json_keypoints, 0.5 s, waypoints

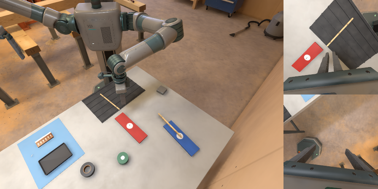R 420 -458 1087, 0 0 -100, 0 -100 0, 128. L 634 146 915, 0 1 -100, -100 -9 0, 15. Base. Camera 1165 210 1608, -63 5 -77, 8 100 0
{"right": {"points": [420.2, -458.7, 1207.4, 419.8, -384.5, 1087.6, 419.9, -532.5, 1087.3]}, "left": {"points": [633.8, 145.2, 1034.8, 616.3, 144.9, 914.8, 651.4, 148.0, 914.8]}, "base": [0.0, 0.0, 0.000]}

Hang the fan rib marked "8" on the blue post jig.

{"right": {"points": [420.1, -458.6, 1207.5, 419.8, -384.5, 1087.6, 419.9, -532.5, 1087.4]}, "left": {"points": [587.3, 67.3, 1029.7, 572.9, 77.3, 909.7, 602.1, 57.6, 909.7]}}
